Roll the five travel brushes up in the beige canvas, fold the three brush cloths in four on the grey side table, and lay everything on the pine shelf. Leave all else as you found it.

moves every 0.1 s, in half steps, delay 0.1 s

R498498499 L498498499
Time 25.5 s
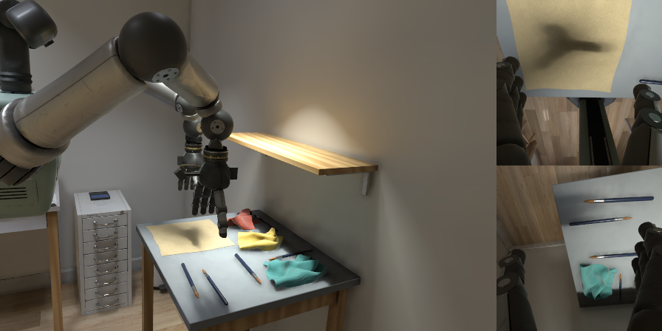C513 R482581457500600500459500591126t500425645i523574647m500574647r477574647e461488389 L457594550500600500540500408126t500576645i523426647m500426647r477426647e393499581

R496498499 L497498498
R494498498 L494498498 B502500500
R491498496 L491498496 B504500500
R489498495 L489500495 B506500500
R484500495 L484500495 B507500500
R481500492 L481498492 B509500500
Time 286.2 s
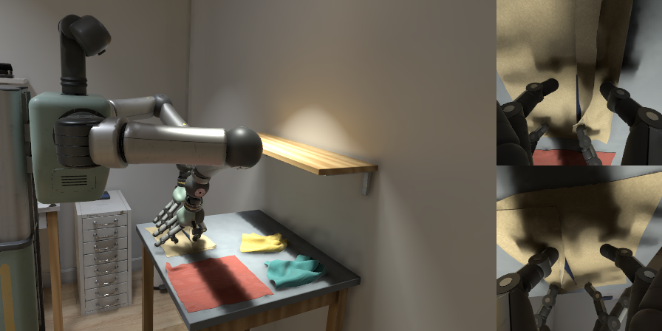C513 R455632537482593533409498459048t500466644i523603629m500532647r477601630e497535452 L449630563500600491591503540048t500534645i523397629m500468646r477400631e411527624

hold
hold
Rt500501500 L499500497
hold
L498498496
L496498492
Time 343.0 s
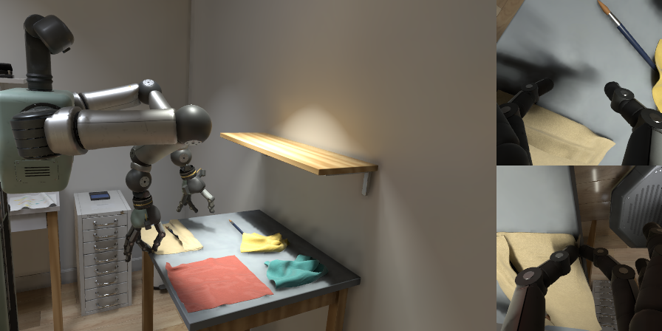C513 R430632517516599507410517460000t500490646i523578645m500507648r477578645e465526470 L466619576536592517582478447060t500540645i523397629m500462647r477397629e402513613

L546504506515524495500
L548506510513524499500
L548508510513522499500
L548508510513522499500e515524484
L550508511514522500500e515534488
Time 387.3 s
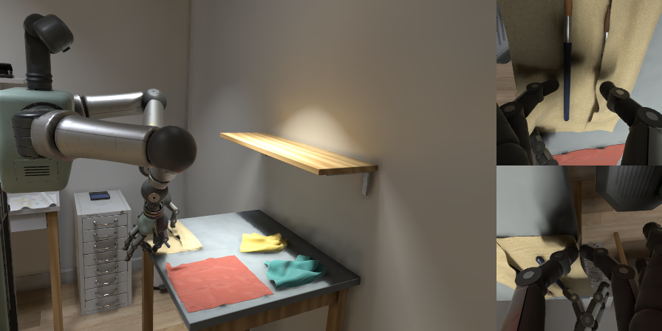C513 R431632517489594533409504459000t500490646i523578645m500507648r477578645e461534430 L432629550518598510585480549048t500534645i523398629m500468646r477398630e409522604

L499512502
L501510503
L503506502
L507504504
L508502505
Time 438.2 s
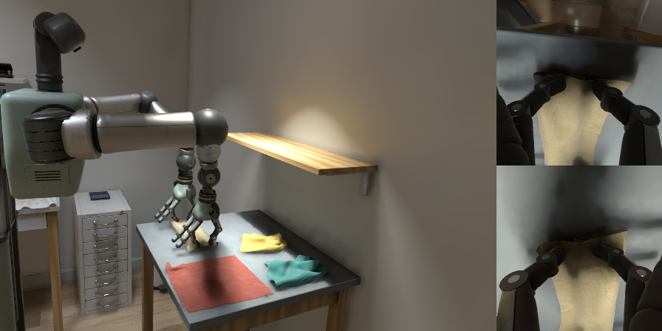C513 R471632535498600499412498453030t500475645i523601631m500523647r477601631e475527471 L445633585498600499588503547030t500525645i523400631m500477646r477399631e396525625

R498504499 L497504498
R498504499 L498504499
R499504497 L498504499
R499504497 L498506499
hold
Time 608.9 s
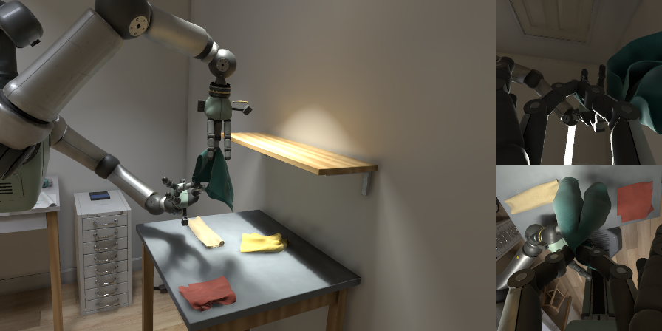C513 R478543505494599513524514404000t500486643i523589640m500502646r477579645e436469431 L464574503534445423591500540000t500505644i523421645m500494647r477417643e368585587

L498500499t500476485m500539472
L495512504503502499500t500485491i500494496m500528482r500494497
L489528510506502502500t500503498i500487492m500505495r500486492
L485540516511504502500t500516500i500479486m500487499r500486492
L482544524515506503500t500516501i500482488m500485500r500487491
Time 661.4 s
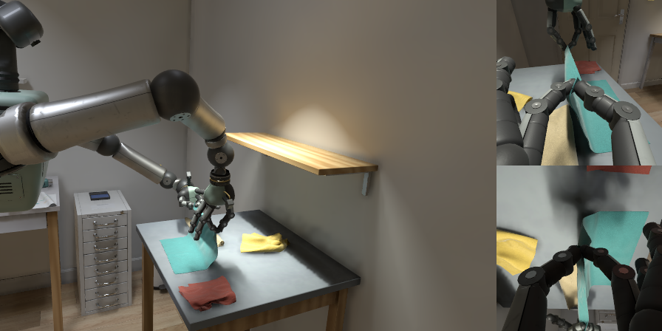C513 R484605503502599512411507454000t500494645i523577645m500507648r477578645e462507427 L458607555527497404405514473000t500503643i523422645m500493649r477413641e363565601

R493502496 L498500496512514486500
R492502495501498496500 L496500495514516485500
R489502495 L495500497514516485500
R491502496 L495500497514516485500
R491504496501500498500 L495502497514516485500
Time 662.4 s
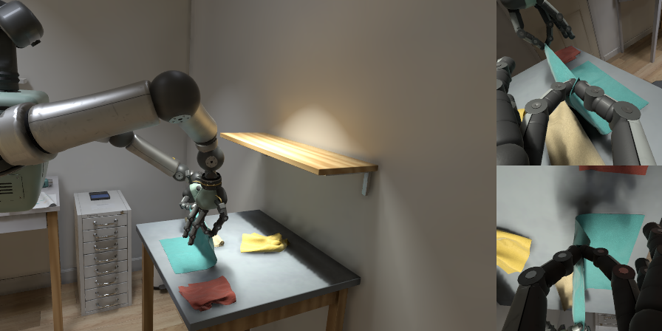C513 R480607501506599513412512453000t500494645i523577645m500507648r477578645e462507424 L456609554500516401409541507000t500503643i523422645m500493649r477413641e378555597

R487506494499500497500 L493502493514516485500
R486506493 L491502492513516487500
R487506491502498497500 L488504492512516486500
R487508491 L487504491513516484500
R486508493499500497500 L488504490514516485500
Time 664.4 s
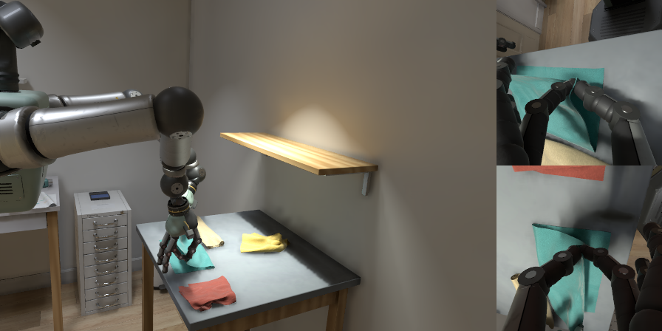C513 R462625493515598516415521452000t500494645i523577645m500507648r477578645e465514421 L439626545471567432462557573000t500503643i523422645m500493649r477413641e393522587

R487514494 L487514494506506494500
R492508497 L492506497
R497502498 L497500498501502498500
hold
L498498499
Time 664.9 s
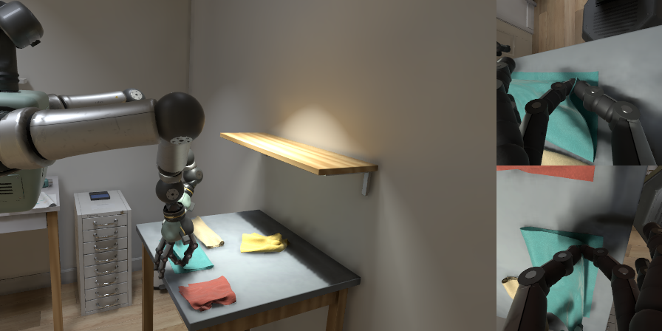C513 R460628492516597516415522452000t500494645i523577645m500507648r477578645e465517422 L437629544471571436468556576000t500503643i523422645m500493649r477413641e393521587

Rt500524485m500460472 Lt500480488m500542469
Rt500513492i500507497m500474483r500507497 Lt500489493i500494497m500531479r500496497
Rt500489499i500514492m500503496r500516490 Lt500507500i500486492m500506493r500489492
Rt500472501i500521487m500524499r500518489 Lt500520502i500481489m500487497
Rt500469501m500529499r500514491 Lt500523503i500483489m500483498
Rt500473501i500511492m500527501r500511492 Lt500524503i500487490m500482499
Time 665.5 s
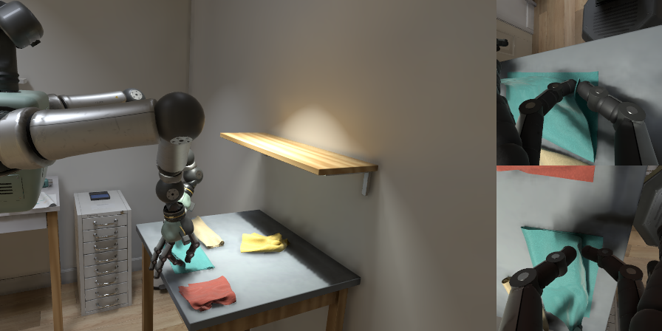C513 R460628492516597516415522452016t500482645i523593637m500516646r477592637e465517422 L437629544471571436468556576005t500511643i523407637m500489646r477404635e393521587

Rt500487500i500507494m500513500r500508493 Lt500512501m500490500r500496496
Rm500503500 Lt500504500m500498500r500496496
Lt500499500
Rt500501500
hold
hold
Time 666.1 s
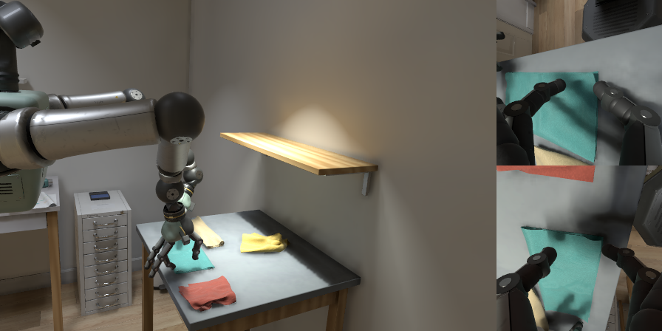C513 R460628492516597516415522452052t500464645i523602629m500534647r477602629e465517422 L437629544471571436468556576031t500525645i523398629m500477646r477403634e393521587

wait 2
R494476494500506500500 L493484514r500496496
R489456491499512502500 L489468528
R490452493499516502500 L487462535
R493462496501522503500 L486466532501500498500
R499472502501526506500e494482506 L489474528501502496500r500496497
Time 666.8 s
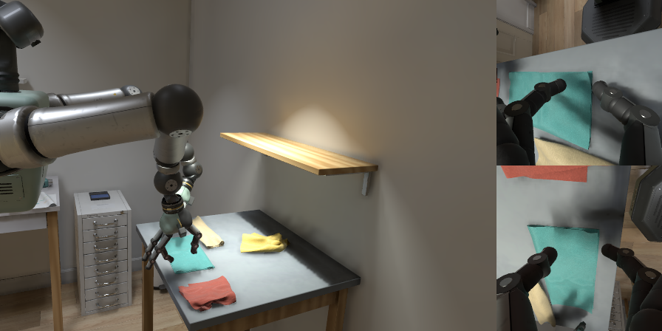C513 R459621491516598515412521458052t500464645i523602629m500534647r477602629e464513420 L435624549471571436468556576030t500525645i523398629m500477646r477403634e390518589

R499482504501528506500e496488514 L493480522500506493500
R498486511499530504500 L495482518499508490500
R498488513499530504500 L496484517500508488500r500496496
R500490514501530506500 L495486516500510486500r500496497e487498508
R499490516501532506500 L494488513499512483500e485500512
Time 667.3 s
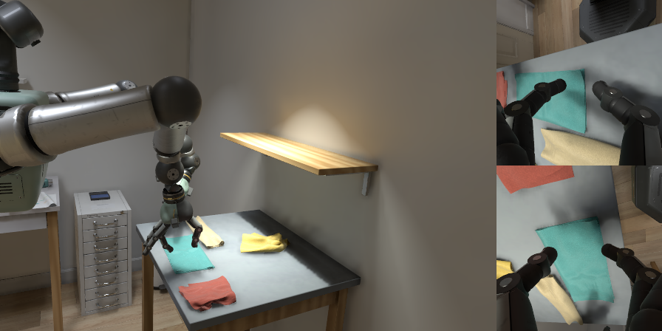C513 R459616493515598511403517483052t500464645i523602629m500534647r477602629e463510423 L434618556474573437476558577030t500525645i523398629m500477646r477400632e385514592

R498492518501532506500 L496488509500514481500e485500512
R499492521501532506500 L496488509500514481500e486500510
R499494521501532506500 L496490509500514481500e482502512
R499494521499532504500 L496490509501514479500e482504512
R499496521499532504500 L497490508501514479500e482504512
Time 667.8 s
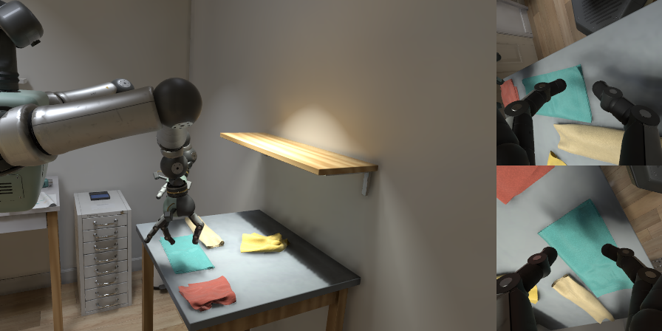C513 R459614498513599508401511513052t500464645i523602629m500534647r477602629e463510429 L433616560480577439496561579030t500525645i523398629m500477646r477397629e379513596

R499496521501532506500 L496490509500512481500e483502511
R498498518501530506500 L495492508499512483500e482506512
R497498519501528506500 L496490509499512483500e482510512
R498500518501528506500 L497490512501510484500e483510511
R497500519501530506500 L497488512501510484500e480508513
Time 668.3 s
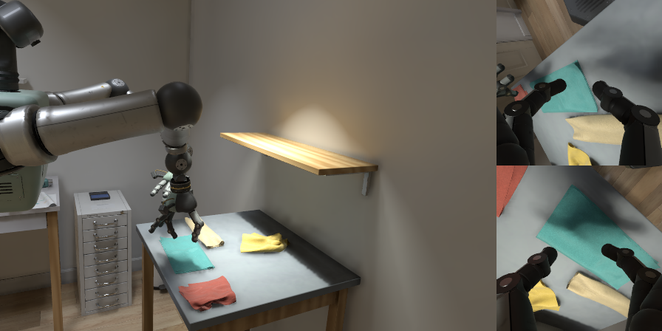C513 R459614504509599505409506541052t500464645i523602629m500534647r477602629e463512435 L433614563487580441516560578030t500525645i523398629m500477646r477397629e373514600

R497500519499530504500 L496490509501512484500e482510512
R494500520499528504500 L496490509501512484500e483512511
R493500522502528504500 L498490511501512484500e483514511
R496500521502530504500 L498490511501512484500e480512513
R496502521501530506500 L498492511501512484500e480512513
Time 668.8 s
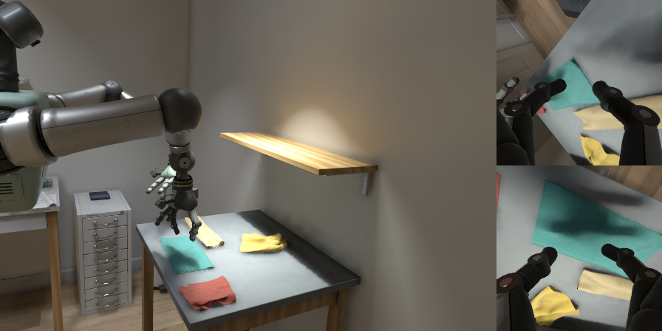C513 R458614511505600503424502564052t500464645i523602629m500534647r477602629e462515441 L432611567493582443534556576030t500525645i523398629m500477646r477397629e366517604

R495504523501530506500 L498492511499512483500e481514511
R494504524501532506500e491504528 L498492511499512483500e482512510
R494502524499530504500e488494530 L498492511499512483500e486510507
R493502522499528504500e490500527 L499492509501510484500e486512507
R494504520502524504500e494510520 L497492508500508486500e487510506
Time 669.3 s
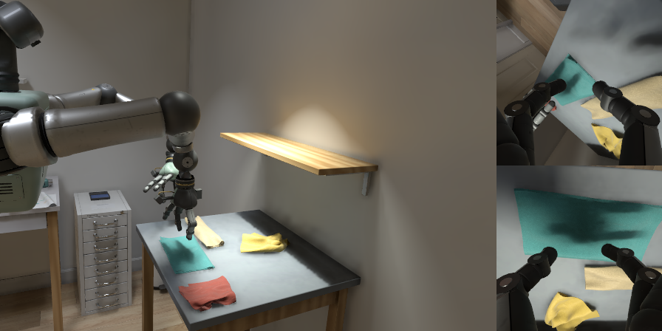C513 R456615518501600502445498584052t500464645i523602629m500534647r477602629e460517447 L432610570500582443551549571030t500525645i523398629m500477646r477397629e359520607

R496504514502518504500 L499494504500508488500e493506503
R496502509501514503500 L501496503500506493500
hold
hold
hold
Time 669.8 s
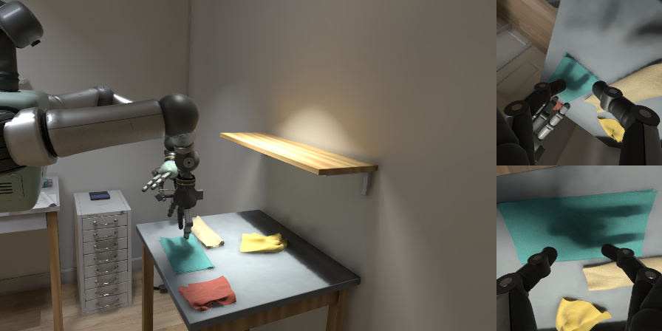C513 R455616522498600503459497591052t500464645i523602629m500534647r477602629e459519451 L432609572504582443559544567030t500525645i523398629m500477646r477397629e356521608

R499510497t500498500m500502500
R501524498 L498498496501500498500
R501538498
R500544500
R498544499503500499500
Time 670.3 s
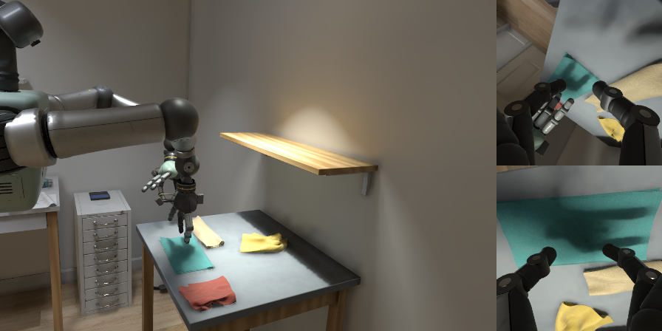C513 R456621522498600503459497591055t500463645i523602629m500535647r477602629e459522451 L432609572505582443559544568030t500525645i523398629m500477646r477397629e356521608

R501538498
R499530497
R499520497
R499510497 L498498499
hold
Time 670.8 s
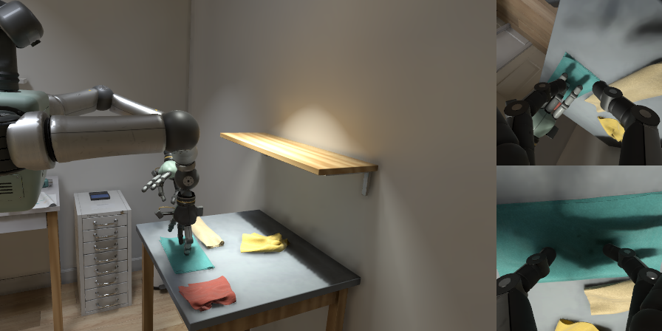C513 R456631522498600504459496591055t500463645i523602629m500536647r477602629e460528452 L432609572505582443559544568030t500525645i523398629m500477646r477397629e356521608

hold
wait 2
R498502499
R498506499
R497506498
R499506497
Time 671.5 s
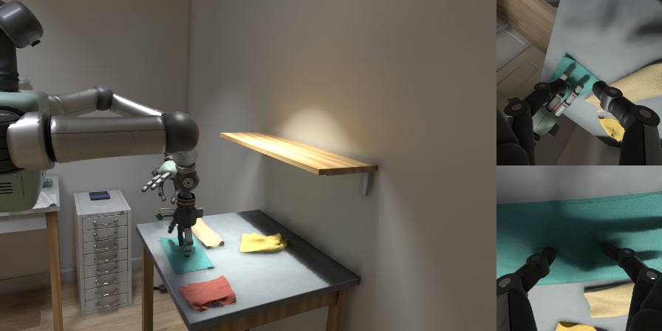C513 R456632522499600504459496591055t500463645i523602629m500536647r477602629e460529453 L432609572505582443559544568030t500525645i523398629m500477646r477397629e356521608

R499506497
R499506497
R498506496
L499498497
Rt500499500
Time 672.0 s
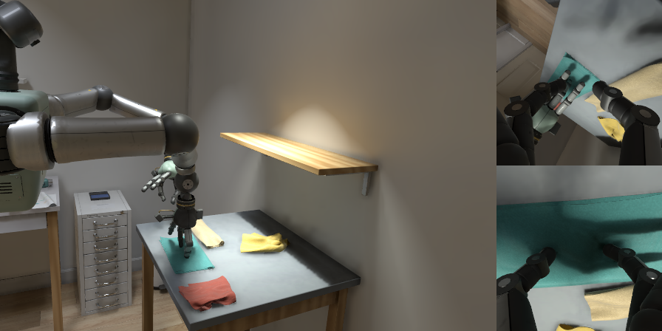C513 R456633522499600504459496591055t500463645i523602629m500536647r477602629e460530453 L432609572505582443559544568030t500525645i523398629m500477646r477397629e356521608

R499506497
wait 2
Rt500501500m500498500
Rt500505500m500495500
hold
Rm500495500
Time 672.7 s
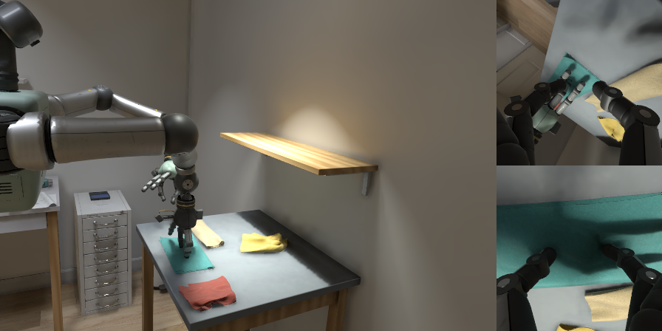C513 R456634522499600503459497591052t500464644i523602629m500533647r477602629e459530453 L432609572505582443559544568030t500525645i523398629m500477646r477397629e356521608

Rt500504500m500495500
Rt500504500m500495500
Rt500504500m500495500
Rt500504500m500495500
Rt500504501m500495500
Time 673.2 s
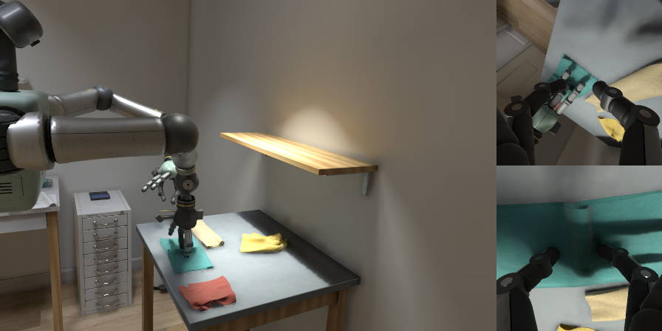C513 R456634522499600503459497591042t500468644i523602629m500527647r477602629e459530453 L432609572505582443559544568030t500525645i523398629m500477646r477397629e356521608

Rt500504500m500495500
Rt500504500m500495500
R497506498t500505500m500495500
Rm500495500
Rm500495500
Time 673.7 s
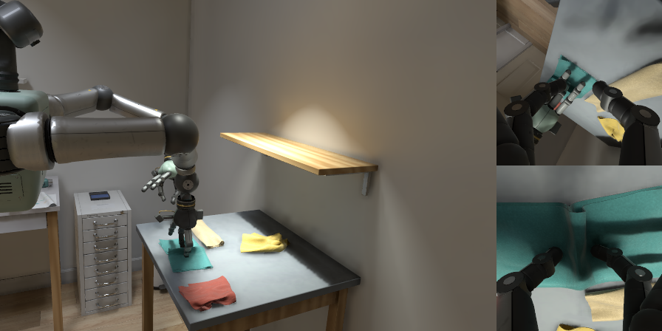C513 R456634522499600503459496591032t500471645i523602629m500521647r477602629e459530453 L432609572505582443559544568030t500525645i523398629m500477646r477397629e356521608

R497504498t500504500m500495500
Rt500504500m500495500
Rm500495500
Rt500504500m500495500
R497506498m500495500
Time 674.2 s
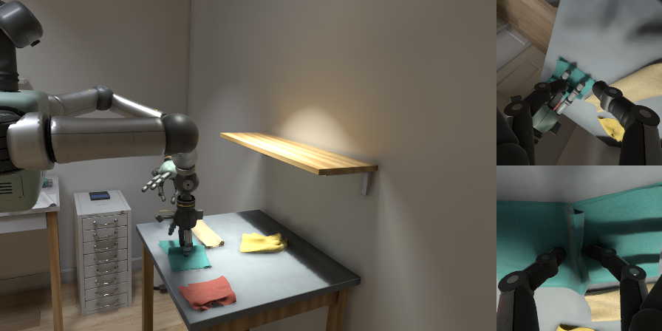C513 R456634522499600504459496591021t500476644i523602629m500514646r477602629e460530453 L432609572505582443559544568030t500525645i523398629m500477646r477397629e356521608

Rt500503500m500495500
R497504498t500503501
Rt500503501m500496501
Rt500503501m500496501
Rt500504500m500495500
